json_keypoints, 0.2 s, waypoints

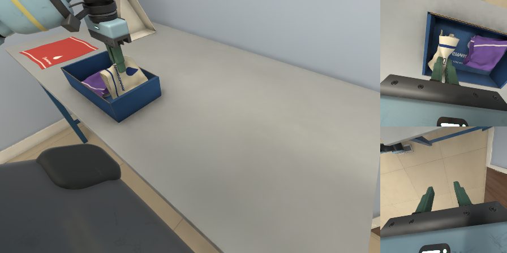R 466 -289 152, 1 0 -100, 100 -1 1, 46. L 445 500 128, 0 -1 -100, 0 100 -1, 8. Base. Head 40 47. Camera 220 51 374, 52 44 -73, 64 -77 0
{"right": {"points": [465.2, -289.5, 271.8, 433.6, -288.9, 151.5, 499.3, -289.2, 152.2]}, "left": {"points": [444.8, 500.4, 248.0, 444.8, 513.4, 127.9, 444.8, 485.6, 128.1]}, "base": [0.0, 0.0, 0.000], "head": [0.698, 0.821]}

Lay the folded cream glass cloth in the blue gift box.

{"right": {"points": [465.1, -289.3, 272.0, 433.4, -288.7, 151.6, 499.1, -289.0, 152.3]}, "left": {"points": [445.4, 506.8, 236.0, 444.9, 514.6, 115.6, 444.9, 489.9, 116.5]}, "base": [0.0, -0.1, 0.000]}
